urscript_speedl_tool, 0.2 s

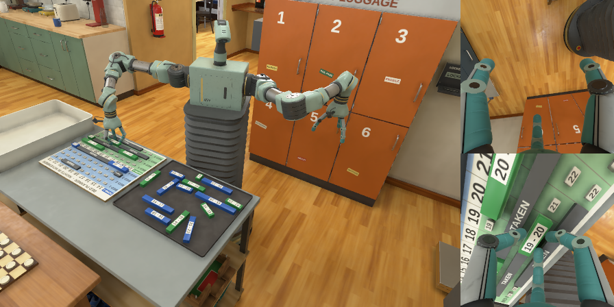R -582 866 1346, -1 100 0, 52 0 85, 34, tips 0 -29 146, 19 13 144, -19 13 145. L 511 647 1172, 0 100 0, -98 0 20, 142, tips 0 82 147, 71 -41 147, -71 -41 147. Base. Camera 904, 3 56 83, 100 -6 0

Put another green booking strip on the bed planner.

speedl(in_tool([-0.002, 0.002, -0.009, 0.00, 0.00, 0.00]), a=5) # right
rq_move(174) # right
set_thumb([0.000, -0.020, 0.001]) # right
set_index([0.014, 0.008, 0.004]) # right
set_middle([-0.014, 0.008, 0.004]) # right
speedl(in_tool([0.000, 0.000, 0.000, 0.00, 0.00, 0.00]), a=5) # left
rq_move(0) # left
set_thumb([0.000, 0.000, 0.000]) # left
set_index([0.000, 0.000, 0.000]) # left
set_middle([0.000, 0.000, 0.000]) # left
set_base([0.000, 0.000, 0.00])
